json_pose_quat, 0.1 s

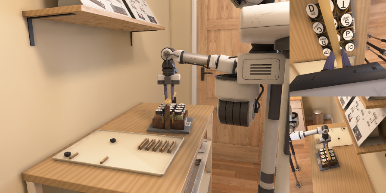R 562 -391 170, 0 0 -100, -100 -9 0, 21. Base. Camera 249 817 422, 34 -92 -19, -94 -34 -4
{"arm": {"position": [0.562, -0.391, 0.170], "rotation": [0.001, 0.737, -0.676, 0.000], "gripper": 0.021}, "base": [0.000, 0.000, 0.000]}

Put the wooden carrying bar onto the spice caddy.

{"arm": {"position": [0.563, -0.392, 0.167], "rotation": [0.001, 0.736, -0.677, -0.001], "gripper": 0.000}}
